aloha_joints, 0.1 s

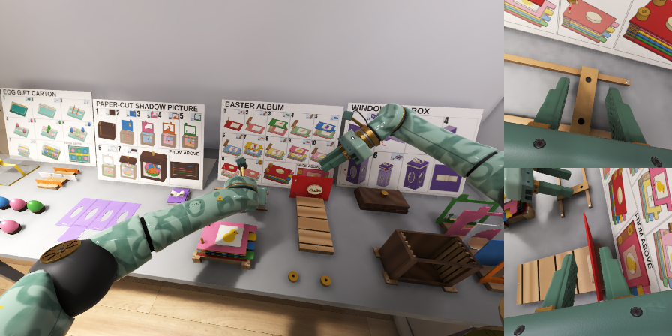R joints 58 72 -42 78 -87 93 -88, 525 -419 141, 24 67 -70, 86 -48 -16, 27. L joints 80 -12 -93 62 50 -63 -102, 591 -198 39, 61 -36 -70, -50 -86 1, 42. Torso joints 262. Base. Head -22 39. Camera 178 -33 508, 72 -29 -63, -38 -93 0
[1.401, -0.217, -1.616, 1.074, 0.866, -1.099, -1.778, 0.38, 1.004, 1.262, -0.740, 1.369, -1.522, 1.618, -1.531, 0.24, 0.262, 0.000, 0.000, 0.000, -0.388, 0.680]

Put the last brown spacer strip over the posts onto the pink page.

[1.379, -0.227, -1.630, 1.043, 0.839, -1.066, -1.783, 0.33, 1.004, 1.262, -0.740, 1.369, -1.521, 1.618, -1.531, 0.24, 0.262, 0.000, 0.000, 0.000, -0.387, 0.680]
